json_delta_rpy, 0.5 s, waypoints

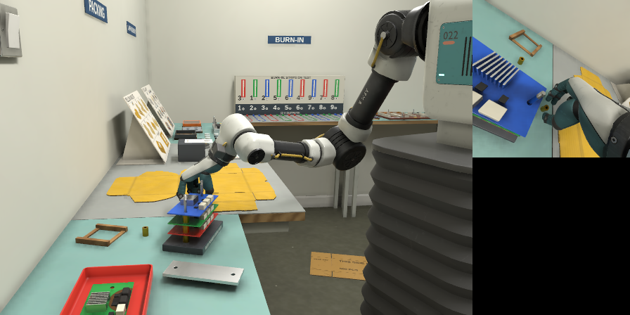R 421 -432 834, 0 0 -100, 77 -63 0, 25, tips 15 27 125, 24 67 126, 6 67 125, -10 40 66, -21 39 59. Base. Camera 757 500 1190, -42 -88 -22, -90 43 0

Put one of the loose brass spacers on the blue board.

{"arm": {"position": {"x": 0.1, "y": 0.7, "z": -17.8}, "rotation": {"roll": -0.1, "pitch": -0.1, "yaw": 0.0}, "thumb": {"thumb_x": 0.0, "thumb_y": -0.7, "thumb_z": 0.2}, "index": {"index_x": -0.1, "index_y": -0.3, "index_z": 0.4}, "middle": {"middle_x": 0.8, "middle_y": 0.0, "middle_z": 0.3}, "ring": {"ring_x": -0.3, "ring_y": 0.0, "ring_z": 0.1}, "little": {"little_x": 0.0, "little_y": 0.1, "little_z": -0.2}}, "base": {"forward": -0.1, "left": 0.4, "turn_left": 0.1}}
